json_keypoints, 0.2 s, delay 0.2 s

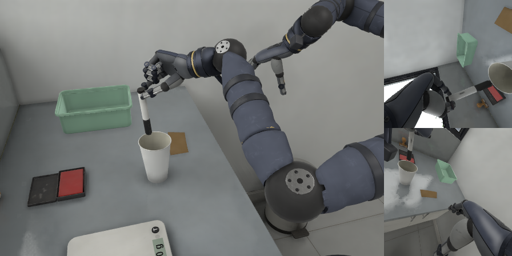R 504 11 1082, 0 0 -100, 100 0 0, 96, tips 15 -12 123, 21 106 124, 4 106 125, -13 107 122, -28 104 102. L 708 299 1141, 56 66 -49, -78 62 -6, 5, tips 16 -32 125, 16 -59 126, 7 -45 63, -10 -43 56, -22 -42 51. Camera 277 830 1486, 41 -72 -55, -87 -49 1
{"right": {"points": [504.2, 11.4, 1202.4, 446.1, 11.4, 1082.4, 562.1, 11.4, 1082.3], "thumb": [14.9, -12.0, 123.1], "index": [21.1, 105.6, 124.2], "middle": [3.9, 106.3, 125.3], "ring": [-12.6, 106.7, 121.6], "little": [-28.2, 104.3, 102.2]}, "left": {"points": [641.0, 219.6, 1200.5, 698.3, 307.1, 1140.3, 718.1, 291.5, 1141.8], "thumb": [15.7, -31.9, 124.7], "index": [15.8, -58.8, 125.9], "middle": [6.6, -45.4, 62.7], "ring": [-10.4, -42.7, 56.0], "little": [-22.1, -42.0, 50.9]}}

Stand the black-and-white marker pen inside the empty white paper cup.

{"right": {"points": [503.9, 11.4, 1202.5, 445.8, 11.5, 1082.5, 561.8, 11.5, 1082.5]}, "left": {"points": [624.2, 195.4, 1185.6, 689.1, 284.3, 1136.8, 704.1, 271.1, 1136.8], "thumb": [16.9, -41.7, 122.2], "index": [17.3, -48.3, 122.4], "middle": [6.5, -44.8, 63.0], "ring": [-10.7, -42.6, 55.8], "little": [-21.7, -41.8, 51.1]}}
